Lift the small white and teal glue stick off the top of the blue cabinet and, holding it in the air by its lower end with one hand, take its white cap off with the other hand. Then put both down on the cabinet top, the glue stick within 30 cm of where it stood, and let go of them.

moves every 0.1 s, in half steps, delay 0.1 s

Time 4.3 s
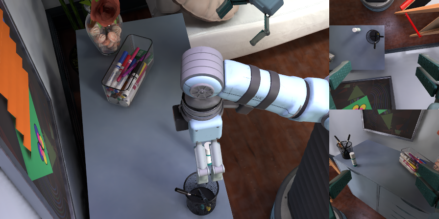C557 R531749474426539446438492578120e621691498 L502698355500600500515500401120e559659351

hold
R500504500 L500504500
R500516500e500516500 L500516500e500516500
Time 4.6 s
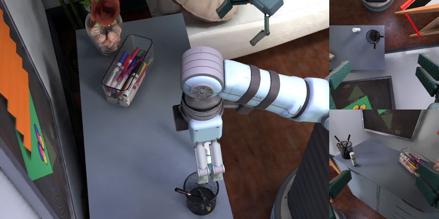C557 R531750474426539446438492578120e621691498 L502698355500600500515500401120e559659351

R500532500e501532501 L501532499e500534500
R500546500e500546500 L501546499e500548500
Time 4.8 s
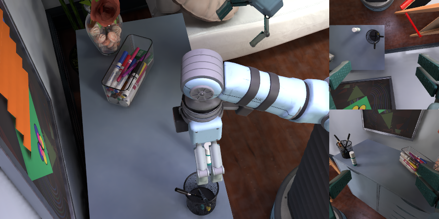C557 R531752474426539446438492578120e621692498 L502700355500600500515500401120e559660351

R500552500e498550496 L500552500e500548500
R500552500e497550494 L500552500e500548500
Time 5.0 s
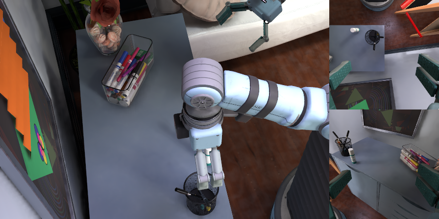C557 R531757474426539446438492578120e621697497 L502706354500600500515500401120e559665351

R500542500e500542500 L500542500e500542500
R500538500e502538504 L500536500e500540500
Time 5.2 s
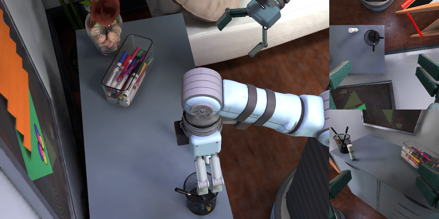C557 R531763474426539445438492578120e620703497 L502712355500600500515500401120e559671351

R500538500e500540503 L500538500e500540500
R500540500e501542501 L500542500e500542500
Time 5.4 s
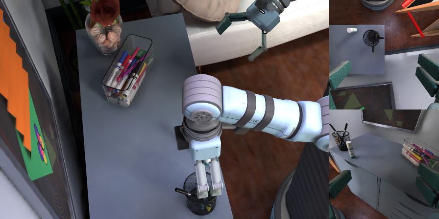C557 R531767474426539446438492578120e620707497 L502716355500600500515500401120e559675351

R500540500e501542501 L500542500e500542500
R500534500e505536507 L500532500e499538499
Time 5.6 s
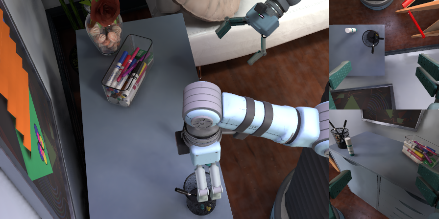C557 R531772474426539446438492578120e620712497 L502720355500600500515500401120e559680351

R500518500e505522510 L501518499e499526499
R501506499
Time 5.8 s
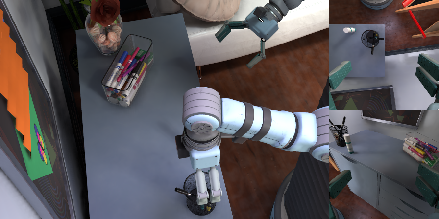C557 R531775474426539446438492578120e621716497 L502724355500600500515500401120e559684351

hold
hold
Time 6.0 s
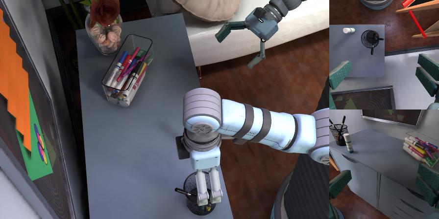C557 R531775474426539446438492578120e621717499 L502724355500600500515500401120e559686351

hold
hold
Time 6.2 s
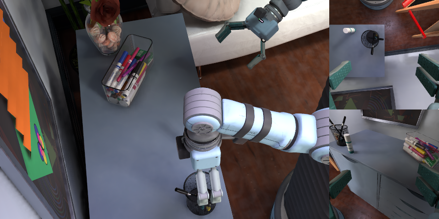C557 R531775473426539446438492578120e621717498 L502724354500600500515500401120e559685351

R493500478499494501460 L499510507507490498460
R486498453496486502460 L501518514514482494460
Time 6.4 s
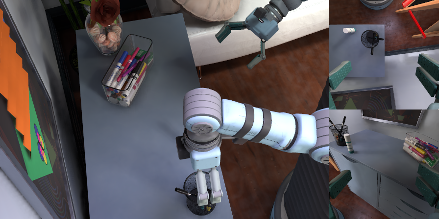C557 R531775473426539445438492578120e621717498 L502724355500600500516500401120e559685351

R481496432494480500460 L501522517519476493460
R477496418496476499460 L500522518522472493460
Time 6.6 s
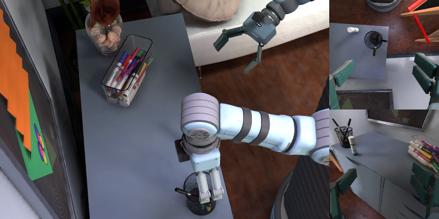C557 R529775467429537440433493574096e619719496 L502726357502600506523506403103e559685350

R476496413499474499500 L502522518524470492470
R476494413501472499500 L502520518522470493500
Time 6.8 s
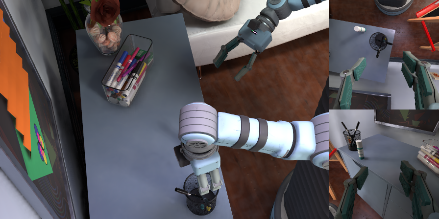C557 R526775458435537433427494568065e616722492 L502729359504599515534513407064e559685348

R477496415505470494500 L501520520524470492500
R479496419510472492500 L500520518524470492500
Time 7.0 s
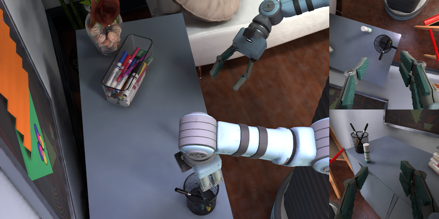C557 R524774448442538427420494560065e612726488 L502731361504597523545519413064e559686346

R479496425512474492500 L499520516522470493500
R479496427517474491500 L499518516522470493500
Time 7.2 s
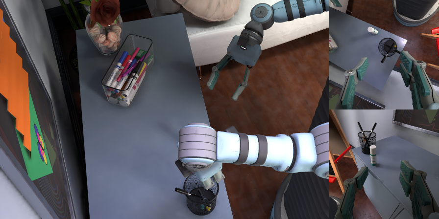C557 R521774438453543423414494550065e605729481 L502733363504594534557526422064e559688344

R482498433522478490500 L499518516524470492500
R483498441523482489500 L499518516524470492500
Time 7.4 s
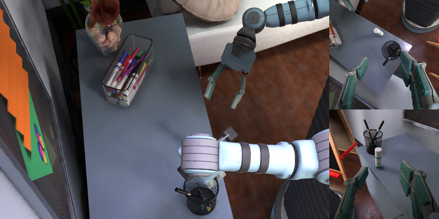C557 R519774430461551423409494542065e600731476 L502735365502591542567530432064e560691342

R484498446526488489500 L501518514524470492500
R486500450528494487500 L501516514522470493500
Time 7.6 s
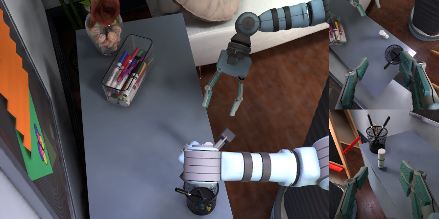C557 R517774426466557425407494537065e598731473 L502737366501588548573533440064e561692341

R486500455528500487500 L499516516522470493500
R488498460526504486500 L499516516522470493500
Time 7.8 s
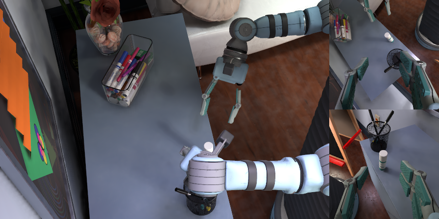C557 R516774419470568433407495536065e593733463 L502739368496582557582535455064e564699340

R488498462523510486500 L498516514522472493500
R487498464522514485500 L499516516522472493500
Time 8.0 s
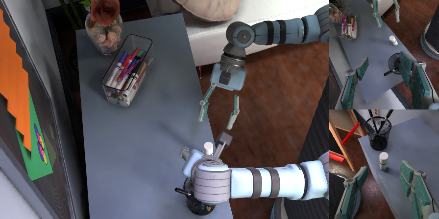C557 R515774416472574438407496537065e591733460 L502740370493579561586536464064e565701339

R488498468518514486500 L499514516522474493500
R493498475514510488500 L498512511518478495500
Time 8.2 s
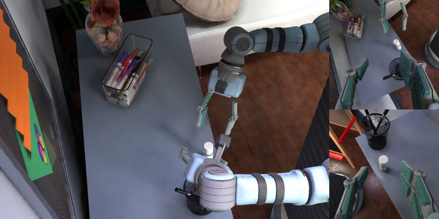C557 R513774412473580446409498542065e589734453 L502742371488574566590536476064e567705339

R496500486507506493500 L499508507511486497500
hold
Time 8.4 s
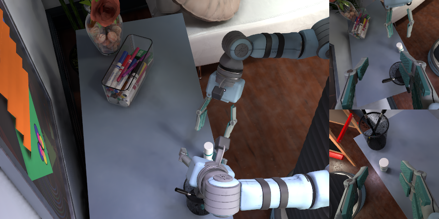C557 R513773410474583450411500545065e587733447 L501743372484570570592536485064e570708338

hold
R501500501
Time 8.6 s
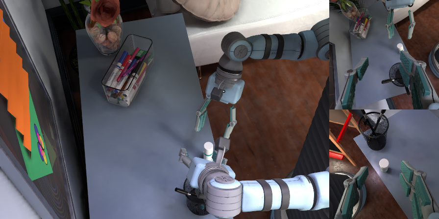C557 R512773409474583450411500546065e586733446 L501743372484569570592536486064e570709338

R500504497
R494524486
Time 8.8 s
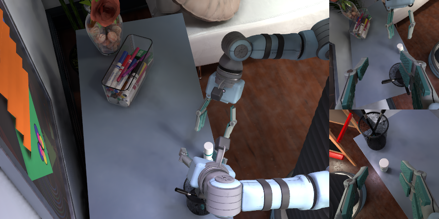C557 R513774410474583450411500546065e586733446 L501743373484569570592536486064e570709338

R486544474
R486548471
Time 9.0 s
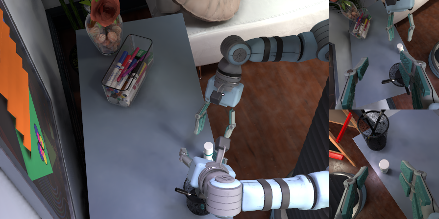C557 R512777408475583450411500546065e586733445 L501743373484569570592536486064e570709338

R487540475
R494522486
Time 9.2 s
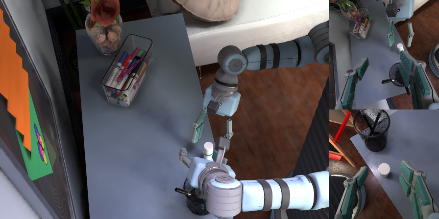C557 R510782404475583450411501546065e584732442 L501743372484569570592536486064e570709338

R498508496
hold
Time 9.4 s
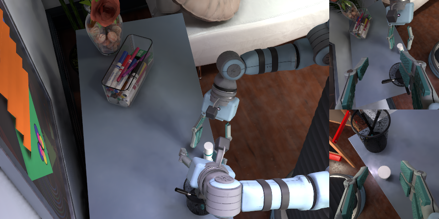C557 R509784403475583450411500546065e583731441 L501743372484569570592536486064e570709338

hold
R500500500500500500460
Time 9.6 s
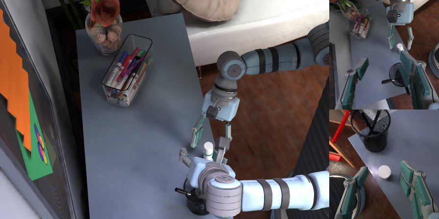C557 R510784403474583450411500546065e583732441 L501743373484569570592536486064e570709338

R500500500500500500460
R500500500500500500460
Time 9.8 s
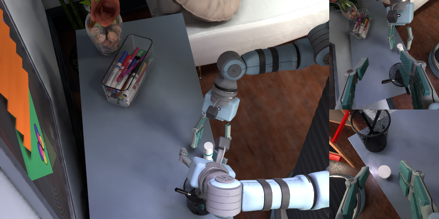C557 R509784403475583450411500546046e583732441 L501743373484569570592536486064e570709338

R500500500500500500460
R500498500500500500473
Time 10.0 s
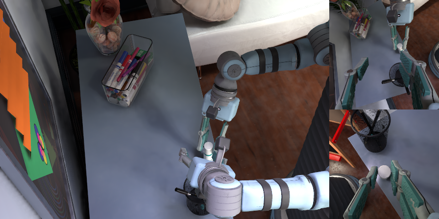C557 R509784403475583450411500546024e583732441 L501743373484569570592536486064e570709338

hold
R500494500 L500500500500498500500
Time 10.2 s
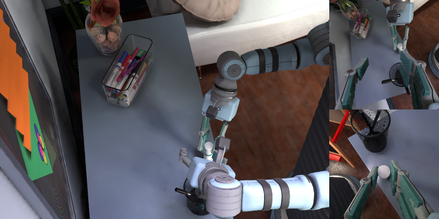C557 R509784403475583450411500546023e583731441 L501743373484569570592536486064e570709338

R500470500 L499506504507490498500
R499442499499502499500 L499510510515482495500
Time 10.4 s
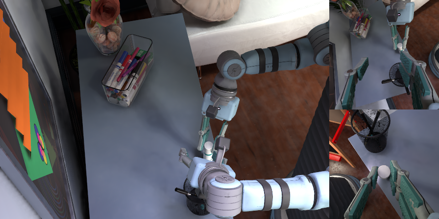C557 R509783403475583450411500546023e583732441 L501743373483569570593536488064e570709338

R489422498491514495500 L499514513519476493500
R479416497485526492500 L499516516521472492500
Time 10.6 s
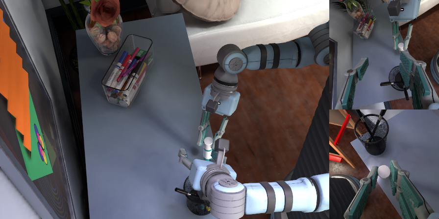C557 R509776403474583450412501548024e584732441 L501745374479565573594534497064e572711338

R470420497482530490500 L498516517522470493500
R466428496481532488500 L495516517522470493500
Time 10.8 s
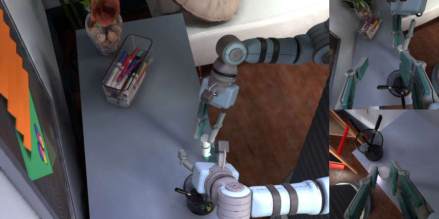C557 R506767403471581449418506557025e582731441 L501747376473560576595531510064e575715338

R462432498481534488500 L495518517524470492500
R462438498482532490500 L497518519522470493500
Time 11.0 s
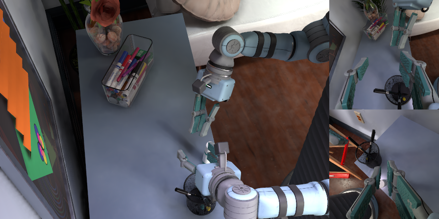C557 R502759403468579447426515566004e579729442 L500748378466554577594527523064e579718339

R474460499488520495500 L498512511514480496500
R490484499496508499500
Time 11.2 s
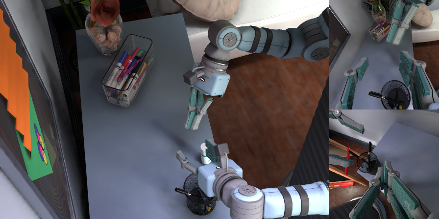C557 R498753402465577446434521572000e576728442 L500750379459549577591522534064e582722341

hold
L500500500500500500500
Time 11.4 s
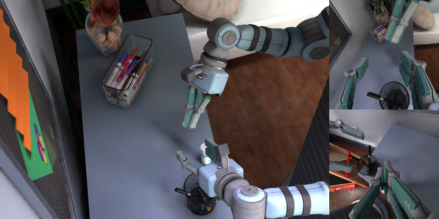C557 R498752402464576446436522573000e575727442 L500750380458548577591522536064e584722341

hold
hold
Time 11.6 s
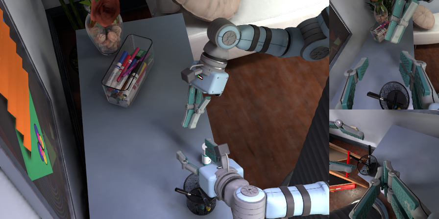C557 R498752402464576446436522573000e575727442 L500751380458548577591521536064e584722341

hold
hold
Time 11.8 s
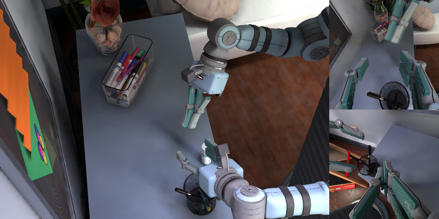C557 R498752402464576446436522573000e575727442 L500751380458548577591522536064e584722341

hold
R512518505504492501540
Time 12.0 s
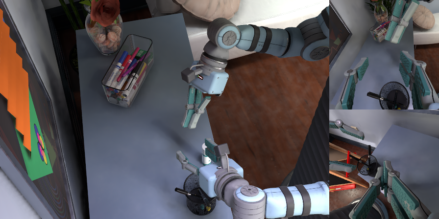C557 R498752402464576446435522573000e575727442 L500751380458548577591522536064e584722341

R525536511509484505540
R532548515512476508540
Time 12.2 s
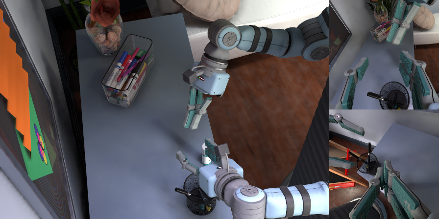C557 R500755403466577446432520571004e576727442 L500751379458548577591522536064e584722341

R533552517516470509540
R533554517516468509536
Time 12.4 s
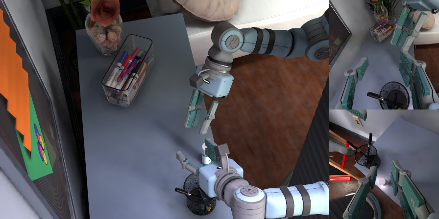C557 R503760405468579447425514565039e578729444 L500751380458548577591522536064e584722341

R533554517516470509500
R533550517515474508500
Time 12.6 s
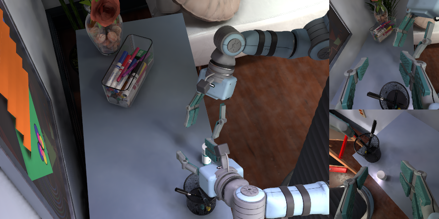C557 R507767407472581448416506554065e582731445 L500751380458548577591522536064e584722341

R528542514513480506500
R517526508507488504500
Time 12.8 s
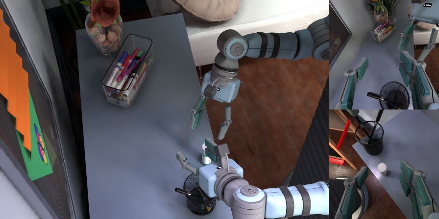C557 R510771409474582450413502549065e583732446 L500751380458548577591522536064e584722341

hold
hold
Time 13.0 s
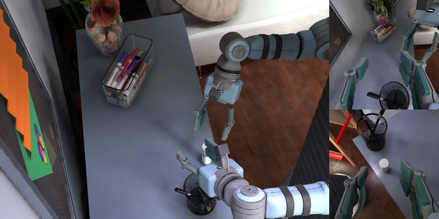C557 R511773409474583450411500546065e585733446 L500751380458548577591522536064e584722341

hold
R494522486
R486546474
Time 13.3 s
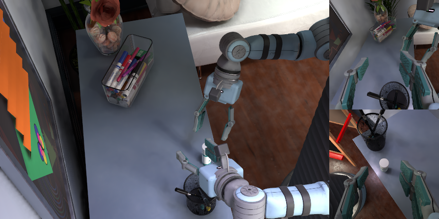C557 R511774409474583450411500546065e585732445 L500751380458548577591522536064e584722341

R484550470
R487542472
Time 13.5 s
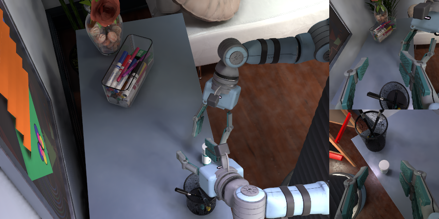C557 R510778406475583450411500546065e584732443 L500751380458548577591522536064e584722341

R492524485
hold
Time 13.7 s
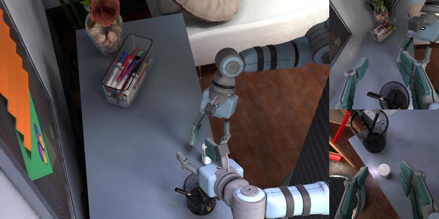C557 R508783403475583450411501546065e582731441 L500751379458548577591522536064e584722341

R500500500
hold
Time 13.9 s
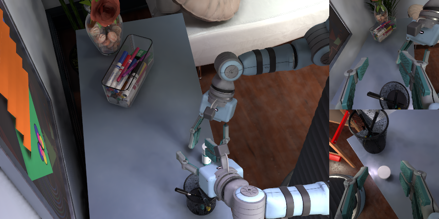C557 R508784403475583450411500546065e582731441 L500751379458548577591522536064e584722341

R500500500500500500460
R500500500500500500460
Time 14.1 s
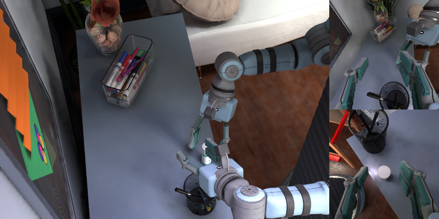C557 R508784403475583450411500546065e582731440 L500751380458548577591522536064e584722341

R500500500500500500460
R500500500500500500460
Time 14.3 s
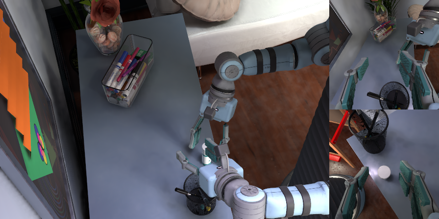C557 R508784403475583450411500546049e582731441 L500751380458548577591522536064e584722341

R500498500500500500460
hold
